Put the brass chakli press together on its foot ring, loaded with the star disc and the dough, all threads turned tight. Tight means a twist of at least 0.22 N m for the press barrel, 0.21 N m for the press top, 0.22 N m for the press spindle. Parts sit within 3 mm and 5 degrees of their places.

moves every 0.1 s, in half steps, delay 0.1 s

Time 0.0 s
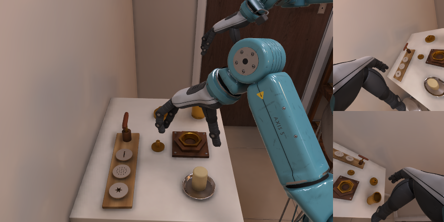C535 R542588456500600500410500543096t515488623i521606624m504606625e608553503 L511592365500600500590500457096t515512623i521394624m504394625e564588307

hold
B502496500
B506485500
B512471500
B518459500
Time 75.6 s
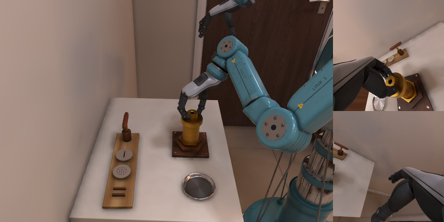C535 R544588494500600500410500543096t515487623i521606624m504606625e610553541 L520626431499600499592501538025t514474624i524434625m507434625e565597374

L500500500500568500500t504476492i498512496m499511496
L498500499500592500500t504473491i498514496m499512496e481466404
L499500502501608498500t503470489i498515495m500513495
L499500502501614498500t502468488i498516495
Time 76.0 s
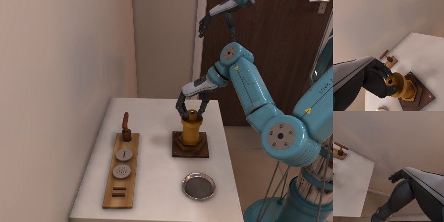C535 R544588494500600500410500543096t515487623i521606624m504606625e610554541 L520626431499600499599501487024t516474624i523434625m506435625e563594361

L499500502500614500500
L502502501500614500500
L502502501501612498500e461424458
L500502500501604498500
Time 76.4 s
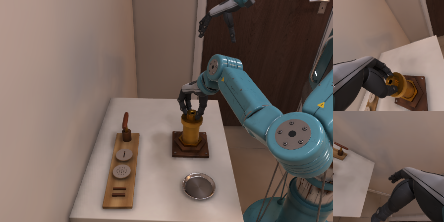C535 R544588494500600500410500543096t515487623i521606624m504606625e609554541 L520626431499600499559500419024t515474624i524434625m506435625e557580343

L500502500501596498500
L500502500501596498500
L500500500501598498500
L500500500500604500500
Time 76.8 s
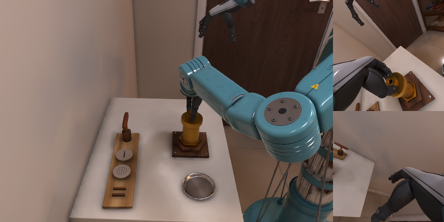C535 R544588494500600500410500543096t515487623i521606624m504606625e610554541 L520627431499600500493500400024t516473624i524434625m506434625e550571344

L499500502500610500500
L499500502500614500500
L502500501500616500500e461482607
L502500501500616500500
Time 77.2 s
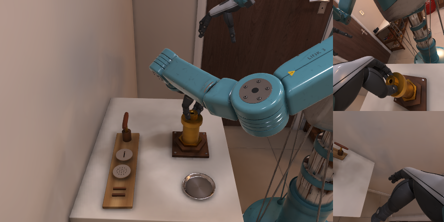C535 R544588494500600500410500543096t515487623i521606624m504606625e609554541 L520627431500600501425501434024t516473624i524434625m506434625e542571360

L500500500499616502500
L500500500499614502500
L502500501497614501500t501472490i498515495m499512495e489470591
L500500500497596501500t500487497i499507498m500506498e490464567
